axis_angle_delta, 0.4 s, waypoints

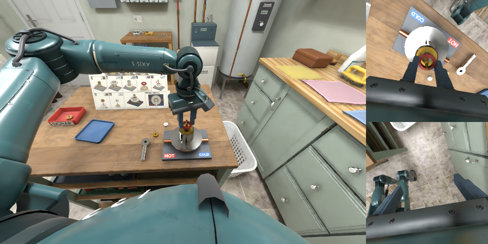R 311 -439 256, 0 0 -100, 0 -100 0, 110. L 420 53 144, -1 0 -100, -52 85 1, 34. Base. Head 10 46. Camera 109 14 469, 69 12 -72, 17 -99 0

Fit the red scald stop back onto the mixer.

right position: 0.0 0.0 0.0
left position: 0.0 0.0 -1.6; gripper: 0.0
base: 0.0 0.0 0.0
